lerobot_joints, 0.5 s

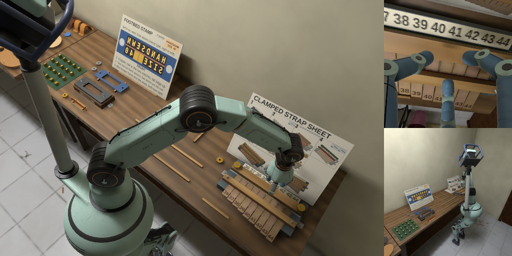R joints 49 40 82 8 52 55, 371 -442 919, 1 -1 -100, -31 -95 1, 43, tips 0 -29 147, 25 15 147, -26 15 147. Torso joints 268. Base. Camera -241 -530 1954, 48 39 -79, 63 -77 0
{"j1.pos": 48.8, "j2.pos": 39.9, "j3.pos": 81.7, "j4.pos": 7.8, "j5.pos": 52.4, "j6.pos": 55.0, "grip.pos": 30, "thumb_x.pos": 0.0, "thumb_y.pos": -29.5, "thumb_z.pos": 146.6, "index_x.pos": 25.4, "index_y.pos": 14.9, "index_z.pos": 146.7, "middle_x.pos": -25.6, "middle_y.pos": 15.0, "middle_z.pos": 146.8, "t1.pos": 268.3, "forward.pos": 0.0, "left.pos": 0.0, "turn_left.pos": 0.0}

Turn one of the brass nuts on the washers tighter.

{"j1.pos": 44.3, "j2.pos": 33.9, "j3.pos": 92.7, "j4.pos": 7.8, "j5.pos": 47.4, "j6.pos": 0.5, "grip.pos": 30, "thumb_x.pos": 0.0, "thumb_y.pos": -29.4, "thumb_z.pos": 146.6, "index_x.pos": 26.1, "index_y.pos": 15.0, "index_z.pos": 146.8, "middle_x.pos": -25.5, "middle_y.pos": 14.9, "middle_z.pos": 146.9, "t1.pos": 268.3, "forward.pos": 0.0, "left.pos": 0.0, "turn_left.pos": 0.0}
